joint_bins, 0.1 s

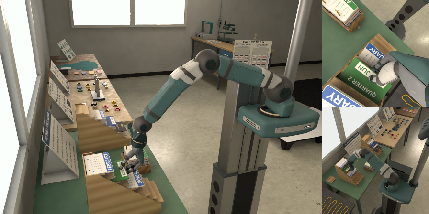R joints 101 63 78 26 172, -76 -641 1043, -6 -76 -65, 2 65 -76, 4, tips 15 35 125, 21 56 126, 4 54 126. Torso joints 918. Base. Camera 902 -828 1750, -87 31 -38, 33 94 2

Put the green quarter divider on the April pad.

128 128 128 128 128 0 128 134 126 128 124 127 128 126 128 128 128 128 128
